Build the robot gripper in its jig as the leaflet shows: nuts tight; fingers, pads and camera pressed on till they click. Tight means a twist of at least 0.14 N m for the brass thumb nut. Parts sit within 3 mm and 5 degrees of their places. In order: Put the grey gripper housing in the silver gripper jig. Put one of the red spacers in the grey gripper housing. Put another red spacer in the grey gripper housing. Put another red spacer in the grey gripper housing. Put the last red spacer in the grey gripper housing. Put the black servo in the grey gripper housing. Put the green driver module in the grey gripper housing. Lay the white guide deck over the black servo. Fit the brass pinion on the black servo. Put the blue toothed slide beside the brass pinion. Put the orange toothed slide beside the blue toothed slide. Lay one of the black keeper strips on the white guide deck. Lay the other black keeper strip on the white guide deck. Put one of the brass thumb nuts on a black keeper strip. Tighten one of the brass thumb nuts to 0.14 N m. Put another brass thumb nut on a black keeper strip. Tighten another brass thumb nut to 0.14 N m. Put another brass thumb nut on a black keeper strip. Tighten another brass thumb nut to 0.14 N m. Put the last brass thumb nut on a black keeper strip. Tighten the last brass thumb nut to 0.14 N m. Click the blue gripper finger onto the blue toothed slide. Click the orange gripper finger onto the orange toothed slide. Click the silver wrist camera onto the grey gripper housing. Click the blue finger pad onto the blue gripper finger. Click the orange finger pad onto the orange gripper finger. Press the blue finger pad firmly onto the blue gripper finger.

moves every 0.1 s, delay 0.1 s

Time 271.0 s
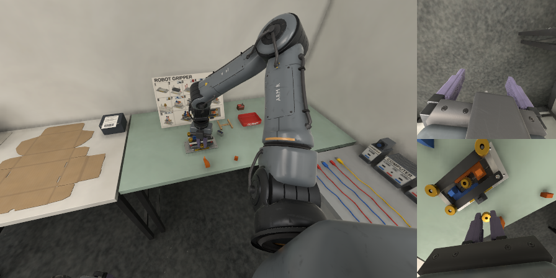C544 R492643384501600500600499493020e543525354 L419672248500600500511500599094e482644190 E416544

R506495509500450501500e489486490
R506495509500450501500
R506495509500450500500
R506495509500450500500e494494494
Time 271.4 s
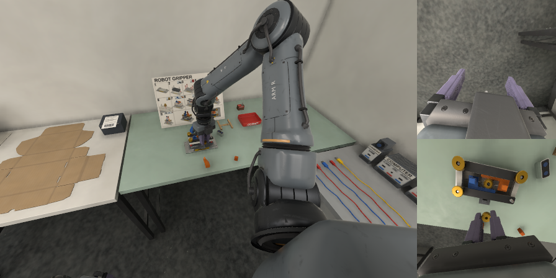C544 R495641388500600500576500565020e538519350 L419672248500600500511500599094e482644190 E416544

R506495509500451500500e498496496
R506495509500451500500e500498498
R506496509500450500500e500498498
R506496508500450500500e502499499
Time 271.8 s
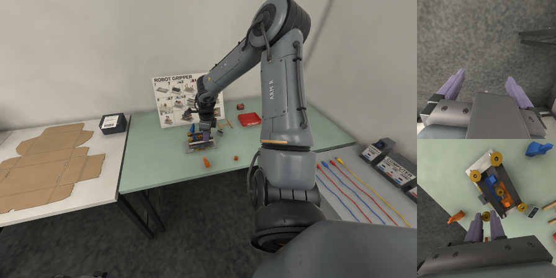C544 R498639392500600500510500600020e536517348 L419672248500600500511500599094e481644190 E416544

R506496508500450500500e499498498
R506496509500450500500e499498499
R507496509500450500500e496497498
R506497509500450500500e490495496
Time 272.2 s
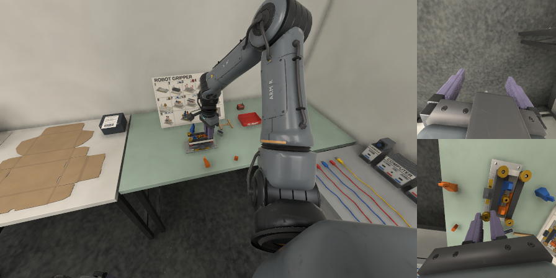C544 R500637396500600500437500578020e536516347 L419672248500600500511500599094e482644190 E416544

R506498509500452500500
R505499508500456500500
R504502507501463500500
R503505504500475500500e485501498
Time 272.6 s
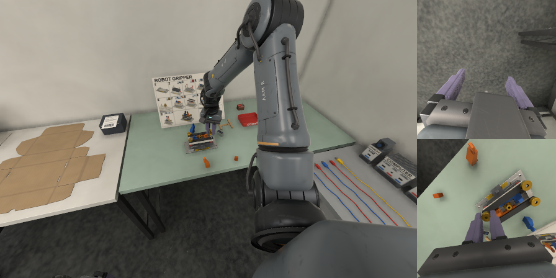C544 R503637400500600500402500518020e531515345 L419672248500600500511500599094e482644190 E416544

R502505502500486500500
R501503501500494500500
hold
R500500500500500500500
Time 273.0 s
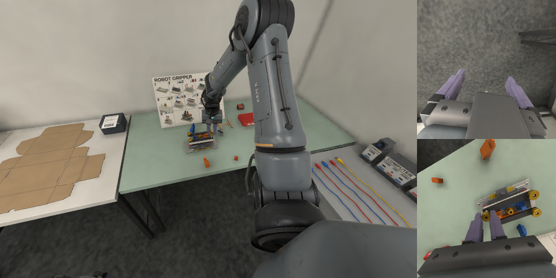C544 R504638400500600500400500499020e526515345 L419671248500600500511500599094e481644190 E416544

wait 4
R500501500
R500502501
R500504501
R499505500
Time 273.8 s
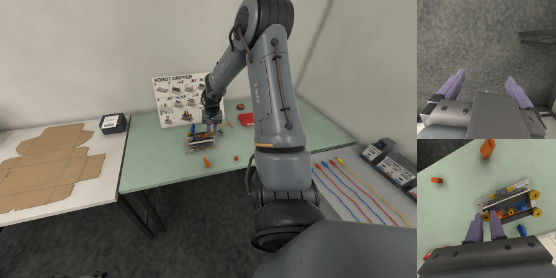C544 R504638401500600500400500499020e526515345 L419672248500600500511500599094e482644190 E416544

R499505500
R500504501
R500505500
R500505500
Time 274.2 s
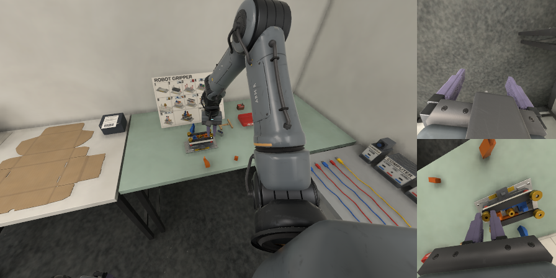C544 R503641401500600500400500499020e526517347 L419672248500600500511500599094e481644190 E416544

R500504500500510500500
R500501500500533500500
R500501500500550500500
R500501500500555500500
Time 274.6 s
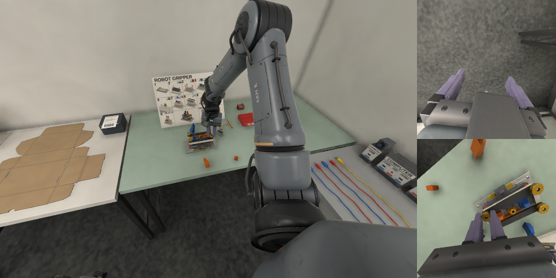C544 R504642401500600500403500522020e528518348 L419672248500600500511500599094e481644190 E416544

R500501500500555500500
R500502500500555501500
R500502499500556501500
R500502499500556500500
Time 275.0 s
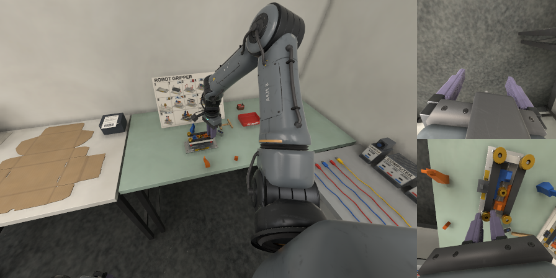C544 R504642401500600500452500588020e537521351 L419672248500600500511500599094e481644190 E416544

R500502499500556500500
R500502499500555500500
R500502499500555500500
R500502499500556500500
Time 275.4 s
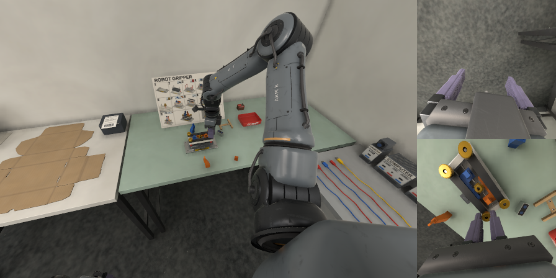C544 R504642400500600500535500594020e545526354 L419672248500600500511500599094e482644190 E416544

R500502499500556500500
R500502499500555500500
R500502499500555500500
R500502499500556500500
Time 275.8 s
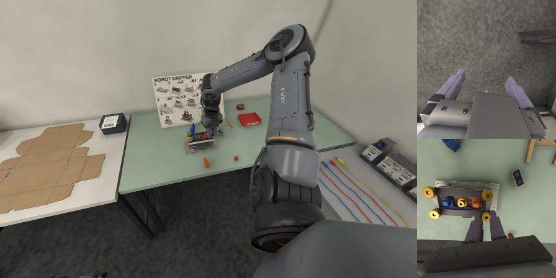C544 R504642400500600500593500536020e551531357 L419672248500600500511500599094e482644190 E416544

R500502500500555500500
R500502500500555500500
R500502500500556500500
R500502500500556500500
